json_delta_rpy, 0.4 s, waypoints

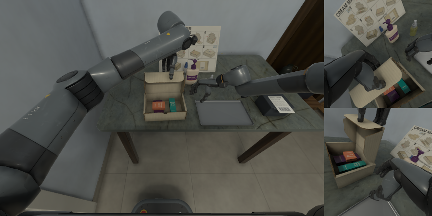R 636 -191 828, -15 31 -94, 79 61 7, 55, tips 17 11 123, 27 82 125, 6 82 125, -16 83 121. L 660 -41 953, -34 1 -94, -94 0 34, 41, tips 17 -17 124, 26 -75 125, 6 -75 124, -15 -73 121. Base. Head 0 50. Camera 127 0 1333, 64 0 -77, 0 -100 0

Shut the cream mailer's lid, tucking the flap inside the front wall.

{"right": {"position": {"x": 26.1, "y": 8.3, "z": -13.2}, "rotation": {"roll": -0.1, "pitch": 0.1, "yaw": -0.2}, "thumb": {"thumb_x": -0.3, "thumb_y": -0.3, "thumb_z": 0.0}, "index": {"index_x": -0.1, "index_y": 0.1, "index_z": 0.0}, "middle": {"middle_x": 0.0, "middle_y": 0.2, "middle_z": 0.0}, "ring": {"ring_x": -0.1, "ring_y": 0.2, "ring_z": 0.0}}, "left": {"position": {"x": 0.0, "y": 0.6, "z": -0.9}, "grip": 0.41, "thumb": {"thumb_x": 0.2, "thumb_y": -1.9, "thumb_z": -0.1}, "index": {"index_x": 0.0, "index_y": -0.1, "index_z": 0.0}, "middle": {"middle_x": 0.0, "middle_y": 0.4, "middle_z": -0.1}, "ring": {"ring_x": -0.7, "ring_y": -3.0, "ring_z": -0.1}}, "head": {"pan": 0.0, "tilt": -0.1}}
